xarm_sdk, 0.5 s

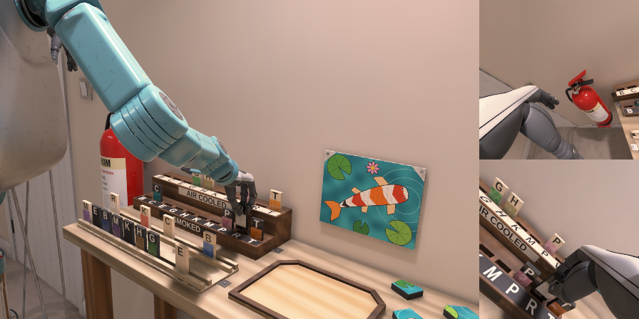R 270 -551 98, 15 -10 -98, 81 -56 18, 4, tips 15 36 124, 22 55 125, 4 55 125. L 409 -20 442, 0 0 -100, -100 0 0, 96, tips 15 12 123, 21 -106 124, 4 -106 125. Base. Camera -699 -619 489, 96 8 -26, 9 -100 3
right.set_servo_cartesian([270.4, -551.2, 98.5, 169.5, 0.0, 55.0])
right.set_gripper_position(36)
right.move_thumb(15.3, 36.0, 124.0)
right.move_index(21.8, 54.8, 125.1)
right.move_middle(4.3, 55.4, 125.3)
left.set_servo_cartesian([409.2, -19.8, 442.4, -180.0, 0.0, -90.0])
left.set_gripper_position(850)
left.move_thumb(15.2, 12.0, 123.1)
left.move_index(21.2, -105.7, 124.2)
left.move_middle(4.1, -106.2, 125.3)
base.move(0.0, 0.0, 0.0)

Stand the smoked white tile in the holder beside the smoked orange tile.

right.set_servo_cartesian([271.8, -551.3, 90.3, 169.7, 0.4, 54.5])
right.set_gripper_position(0)
right.move_thumb(16.5, 51.6, 118.7)
right.move_index(20.7, 44.8, 121.2)
right.move_middle(4.5, 50.2, 123.0)
left.set_servo_cartesian([409.1, -20.0, 442.5, -180.0, 0.0, -90.0])
